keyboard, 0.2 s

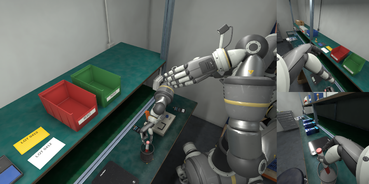R 56 829 563, 15 70 -70, -98 0 -20, 5, tips 13 27 104, 13 51 105, 5 38 53, -8 36 47, -19 35 43. L 128 302 471, -46 65 61, 80 0 60, 81, tips 13 10 103, 18 -89 104, 3 -89 105, -11 -90 102, -24 -88 86. Camera 1006, 0 64 77, 100 -1 0

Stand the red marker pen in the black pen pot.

R> f28 w2 x5
